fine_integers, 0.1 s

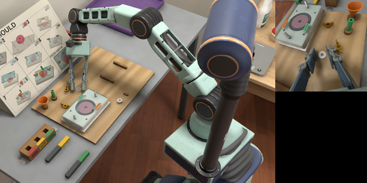R 529 221 36, -49 51 -71, 72 69 0, 32. Base. Camera -338 754 1124, 46 -47 -75, -71 -71 1
52931,22081,3572,-9378,-21982,-3917,3165,0,0,0

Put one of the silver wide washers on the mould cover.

52943,22084,3399,-9377,-21983,-3918,2165,-5,-3,0
